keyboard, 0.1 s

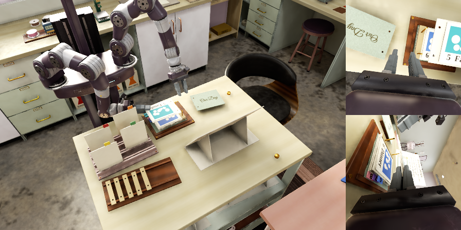R -178 917 902, 100 4 2, 4 -100 1, 7. L 2 911 1014, 21 90 -38, -88 0 -47, 30. Base. Camera 1011, -4 73 68, 100 6 0

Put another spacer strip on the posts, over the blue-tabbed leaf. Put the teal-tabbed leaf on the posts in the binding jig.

R> d11 f4 w6 l1 x7
